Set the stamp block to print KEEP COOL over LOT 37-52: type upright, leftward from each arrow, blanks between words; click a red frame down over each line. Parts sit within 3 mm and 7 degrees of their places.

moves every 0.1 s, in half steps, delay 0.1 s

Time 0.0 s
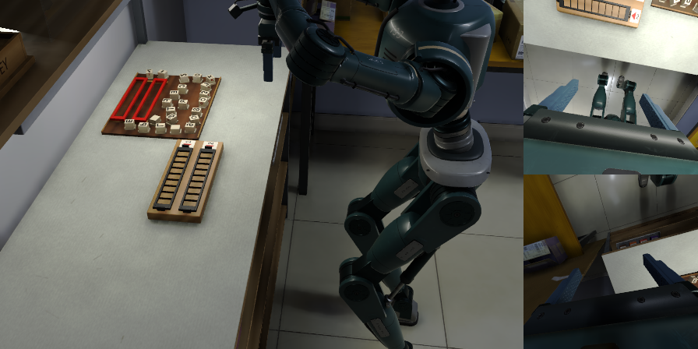C538 R546682728501600499480500402110e537642655 L508665563500600501519499598110e525622491

hold
R500506500 L500506500
R500518500e500518500 L500518500e500518500
R500534500e500536500 L500536500e500536500
R500548500e500546500 L500548500e500546500
R500552500e498548500 L500552500e498548500
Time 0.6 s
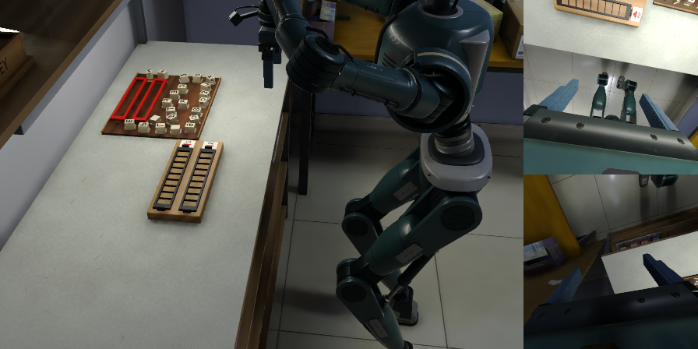C538 R546688728501600499480500402110e537646655 L508671563500600501519500598110e525626490

R500548500e500544500 L500546500e498544500
R500542500e500540500 L500540500e500540500
R500534500e502538500 L500534500e502538500
R500522500e502530502 L500524500e502532502
Le502514502
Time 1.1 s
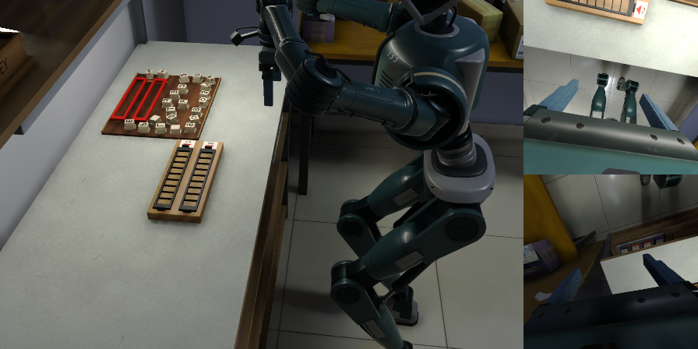C538 R545699728501600499480500402110e537658655 L508682563500600501519500598110e525637490

hold
hold
hold
hold
B500500502
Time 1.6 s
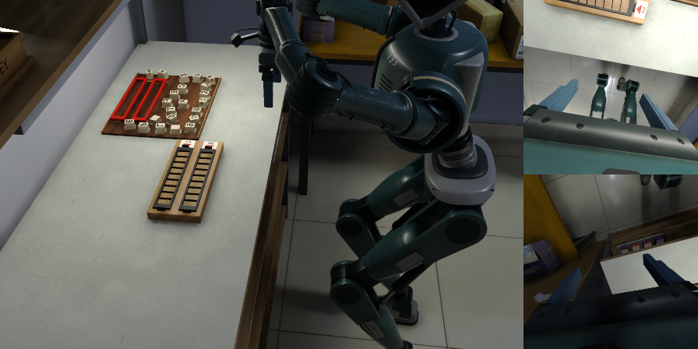C538 R546699728501600499480500402110e537660655 L508682563500600501519500598110e525639491

B501499507
B503498516
B505498526
B506497535
B507496544
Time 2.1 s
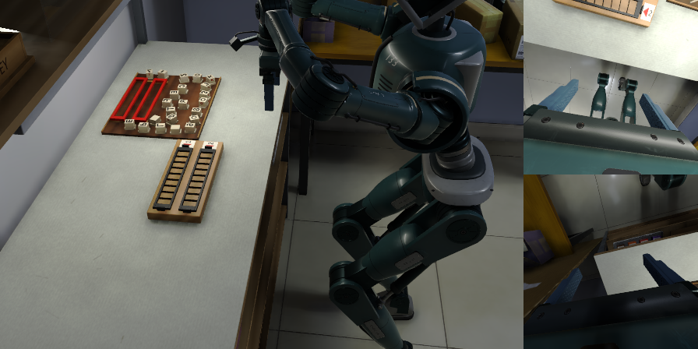C538 R536700725501600499486500401110e533660653 L508682559500600500514500599110e528639488

B509495552
B510495559
B511494564
B512493570
B513493575
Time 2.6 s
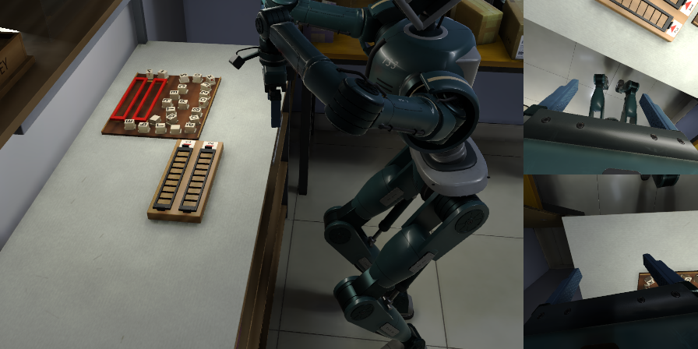C538 R501699709501600500507500400110e514660639 L509682541500600501493499600110e542639476

B514493579
B515493581
B515493583
B515493583
B514493583
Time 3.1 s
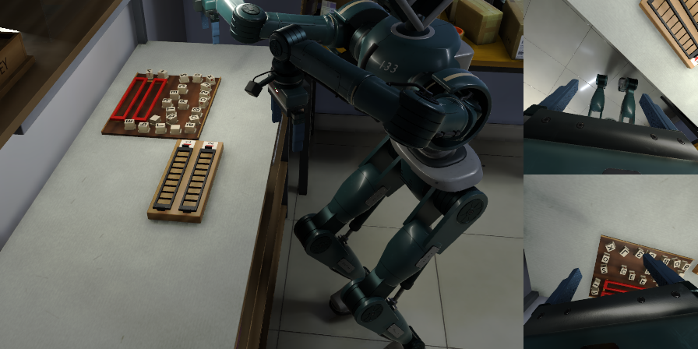C538 R458700675501600500536500407110e493660613 L516682516500600500463499593110e566639465

B514493581
B514493578
B513494574
B512494570
B511494564
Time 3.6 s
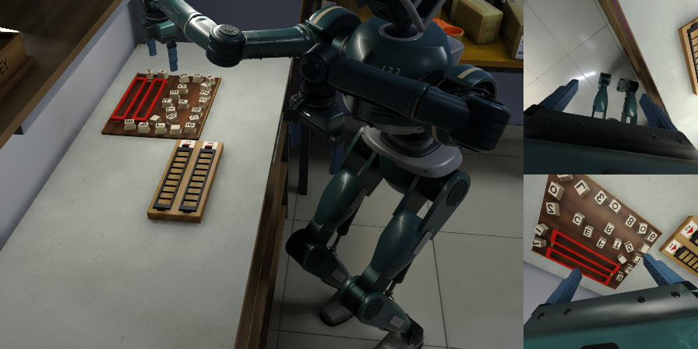C538 R429700631501600500561500421110e479660581 L529682496499600500438499579110e593639461

B510495557
B508496550
B507496542
B506496534
B504497524
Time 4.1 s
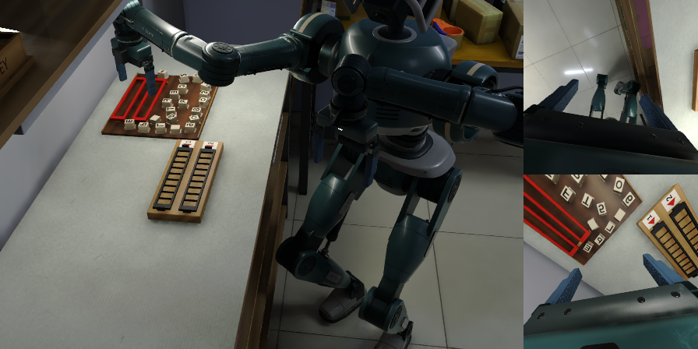C538 R417699599501600501575500434110e476660557 L542682485499600500424499565110e612639463

B503499515
hold
hold
hold
hold
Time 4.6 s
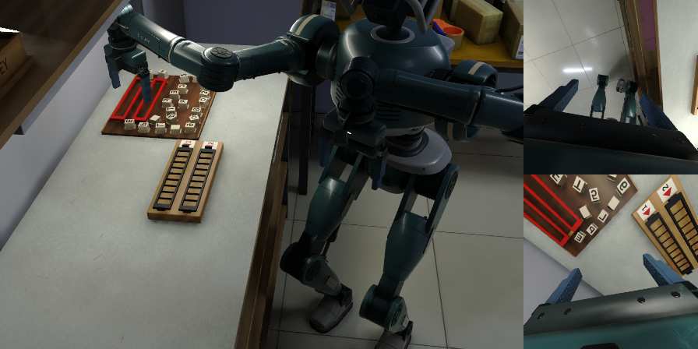C538 R415700592501600500578500437110e476660551 L544682483499600500422499563110e616639464

hold
hold
R502492513500488500480e501482504
R503484529500470502500e500462512
R505484554500446502500e492460523
R508490572500426500500
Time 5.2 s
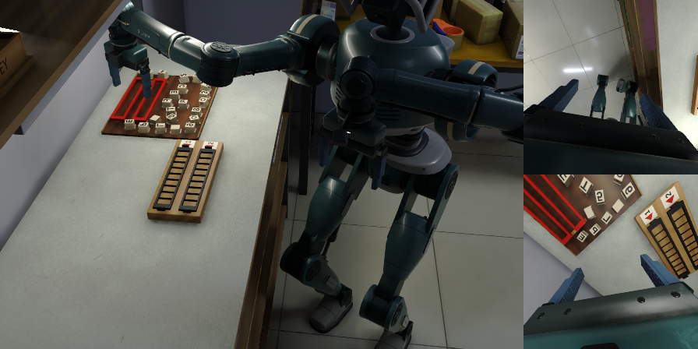C538 R416698595500600500584500445098e476656552 L544682483499600500422499563110e616639464

R509494585502414500500
R510498591502406500500
R512500592502404500500
R512502592502404500500
R511500587500408500500
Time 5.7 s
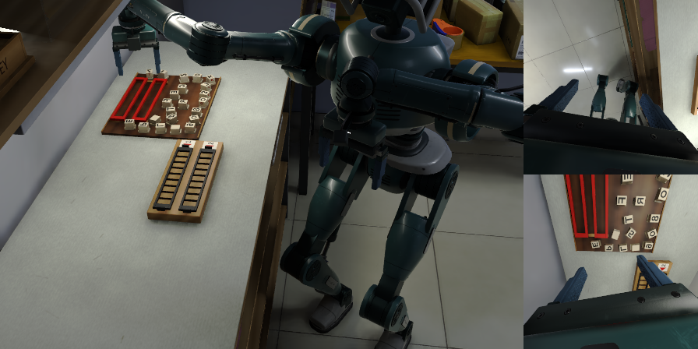C538 R418696617500600500598500520090e470649563 L544682483499600500422499563110e616639464

R508500581500416500500
R505500562502436500500
R503500539502458500500
R503500519502478500500
hold
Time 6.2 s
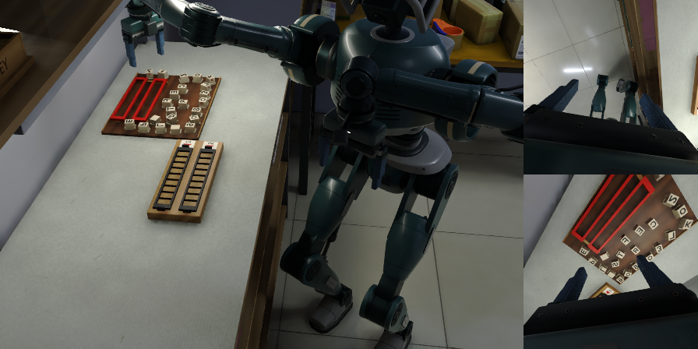C538 R420696635500600500566500576090e465643575 L544682483499600500422499563110e616639464

hold
hold
R502504502500488500460
R505510507500472500460
R511520516500448500460
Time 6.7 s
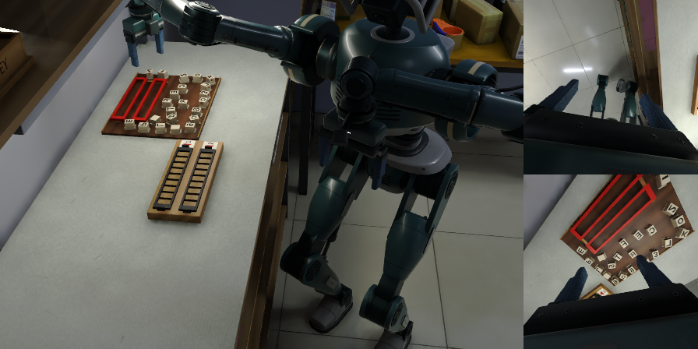C538 R420697636500600500558500582084e465643576 L544682483499600500422499563110e616639464

R516530523500428500460
R518536527500414500466
R518536527502408500500e502478523
R519536528502406500500
R519536528500406500500
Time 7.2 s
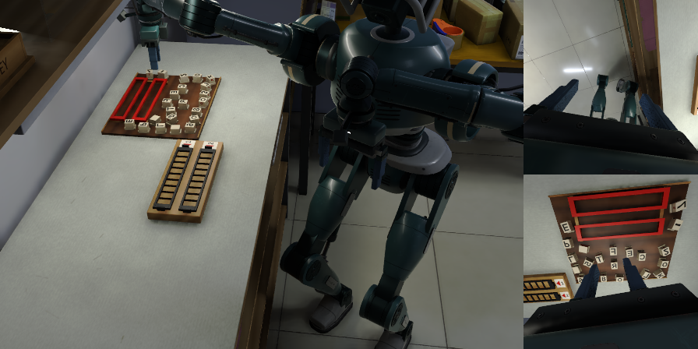C538 R425705642500600500490500600039e465639580 L544682483499600500422499563110e616639464

R519538530500406500500
R517538529502406500500
R517536529502406500500
R519536528500406500500
R519536528500410500500
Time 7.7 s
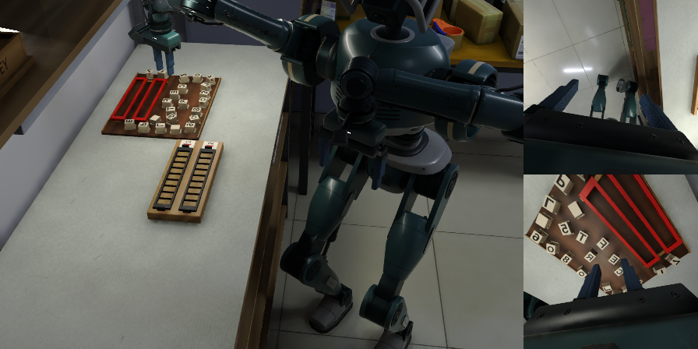C538 R430715650500600500418500557037e466634589 L544682483499600500422499563110e616639464

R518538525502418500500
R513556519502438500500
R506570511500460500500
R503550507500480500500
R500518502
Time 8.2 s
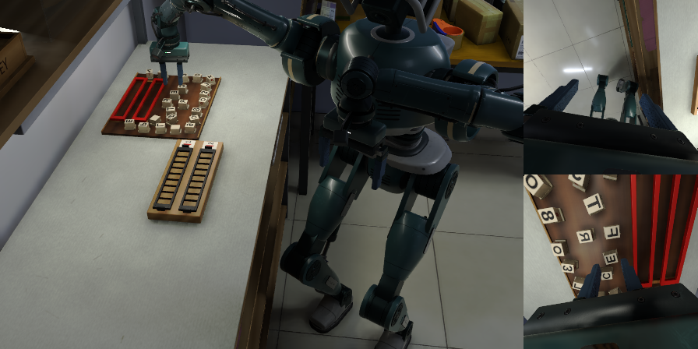C538 R433729655500600500400500503037e465633600 L544682483499600500422499563110e616639464

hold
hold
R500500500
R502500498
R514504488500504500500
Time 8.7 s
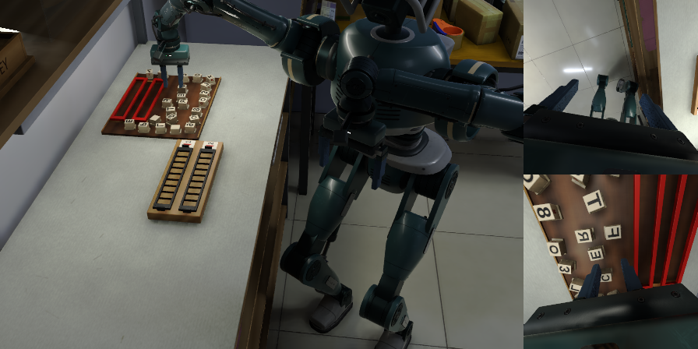C538 R433730655500600500400500502037e464633601 L544682483499600500422499563110e616639464

R522508479500506500500
R517516483
R508524491500502500500
R502530498
R500530500
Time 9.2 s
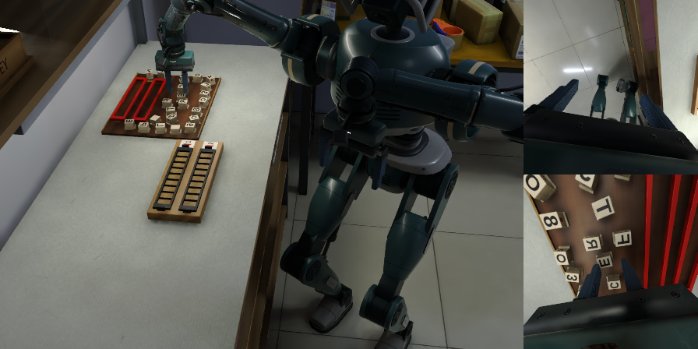C538 R437734652500600500400500506037e465633599 L544682483499600500422499563110e616639464

R500522500
R500524500500500500476
hold
hold
hold
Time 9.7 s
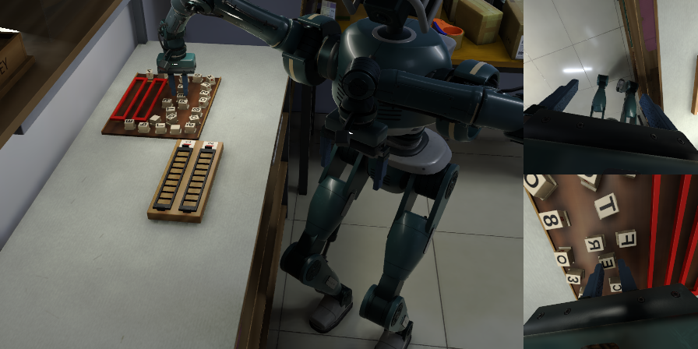C538 R438736652502600500400502505022e464634600 L545683483499600500422499563110e616639464

hold
hold
R487522502
R487510502
R487494502
R489474502
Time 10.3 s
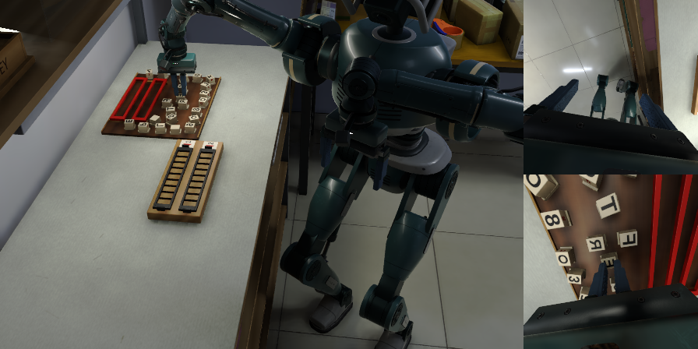C538 R438735652501600500400501505013e464634600 L545683483499600500422499563110e616639464

R498450498
R503436482
R505436462500502500500
R508448432
R511464404500504500500e542480414
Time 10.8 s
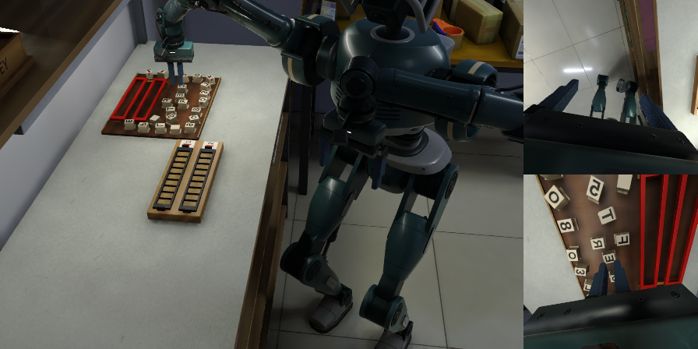C538 R437723648500600500400500506013e469628593 L544682483499600500422500563110e616639464

R514482387e545490406
R513496380498504500500e549496407
R513500378498504500500
R513500378498504500500
R514500376
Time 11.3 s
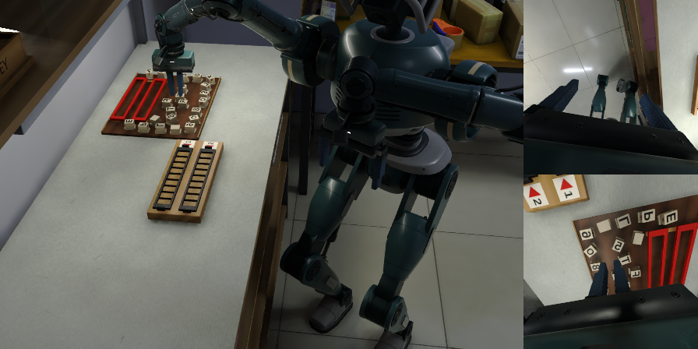C538 R441719619500600500400500509013e482625570 L544682483499600500422500563110e616639464

R516500377498504500500
R516500377
R515502379500504500500
R514504385
R512506395498504500500
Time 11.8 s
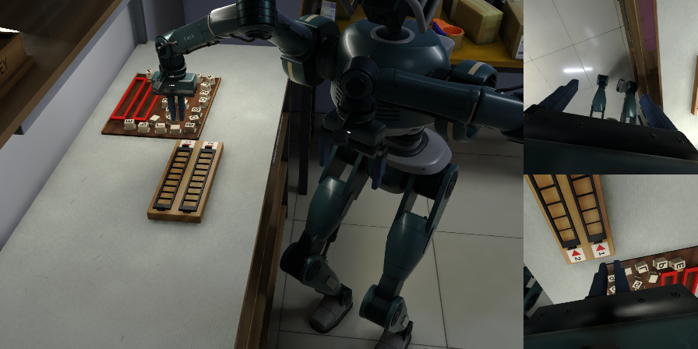C538 R445719587500600501401500513013e501628550 L544682483499600500422500563110e616639464

R508512418
R505518446
R502524476
R499526494
R498516500
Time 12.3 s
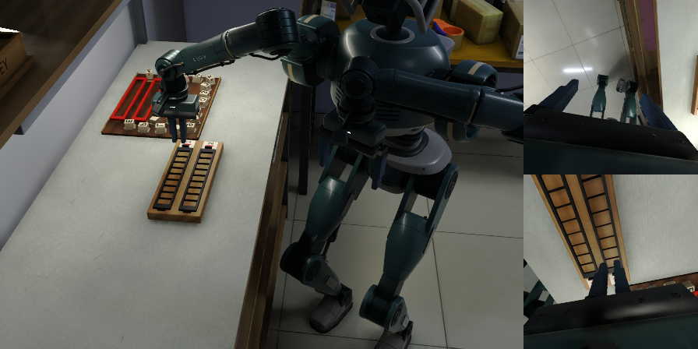C538 R448723569500600500401500515013e509634542 L544682483499600500422500563110e616639464

hold
hold
R500488514500514500528
R497478530500530498500
R493478554500554498500
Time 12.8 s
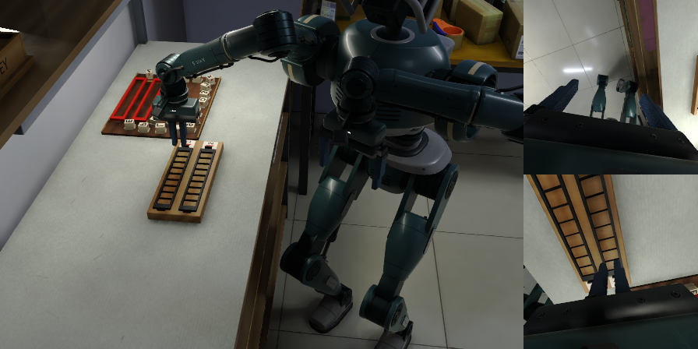C538 R447724569500600500402500518013e508634542 L544682483499600500422499563110e616639464

R491486574500576500500
R491494588498590500500
R490498594498596500500
R490500594500596500500
R490502594500596500500
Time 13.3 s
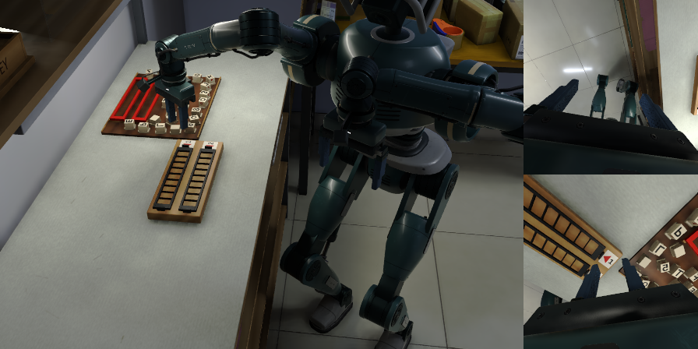C538 R445720589500600499436501577041e499635546 L544682483499600500422499563110e616639464

R490502594500598500500
R490502594500598498500
R488500593500596498500e437516546
R490500594500596500500
R490500594500598500500
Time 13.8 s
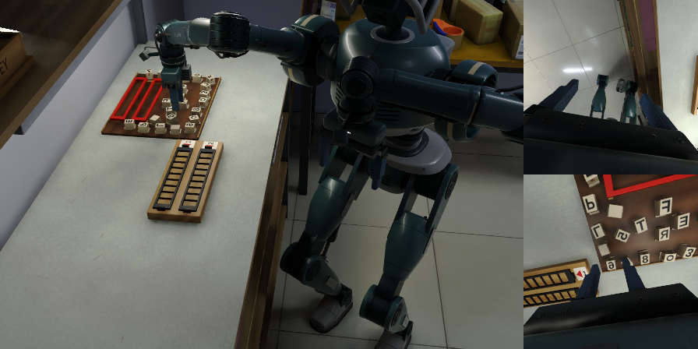C538 R442720613500600500520500598041e482639555 L544682483499600500422499563110e616639464

R490500592500598500500
R490500592500598500500
R490502592500596500500
R490504590500592500500
R492508582500586500500
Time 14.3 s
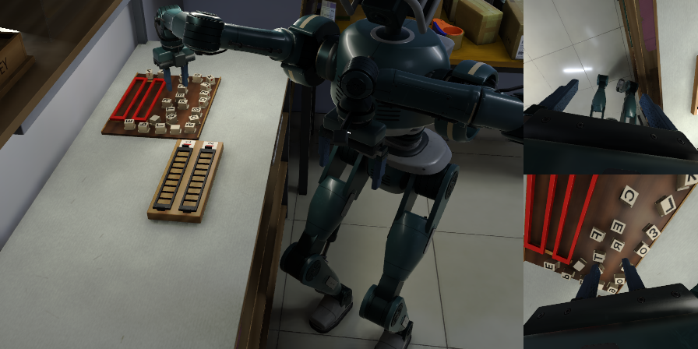C538 R439720638500600500589500545041e466646571 L544682483499600500422499563110e616639464

R493514562500566500500
R495518540500542500500
R497512518500520500500
hold
hold
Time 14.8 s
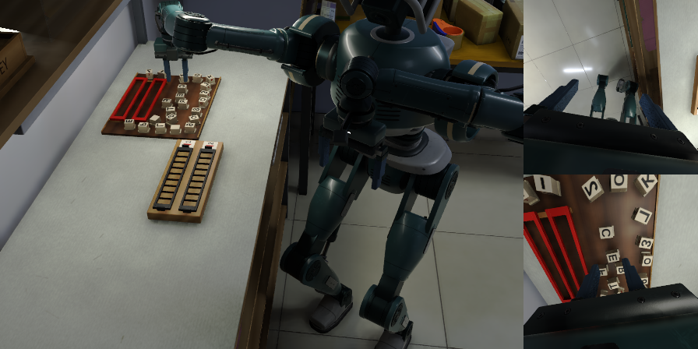C538 R437723652500600500600500494041e459652583 L544682483499600500422499563110e616639464

R501534492502500500495
R504560489
R503546492
R500516498
hold
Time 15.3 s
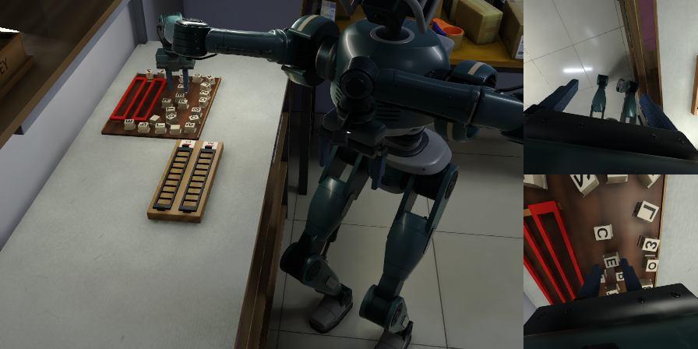C538 R438732651500600500600500494036e459655582 L544682483499600500422500563110e616639464

hold
hold
hold
R502508498
R502518498
R502526500
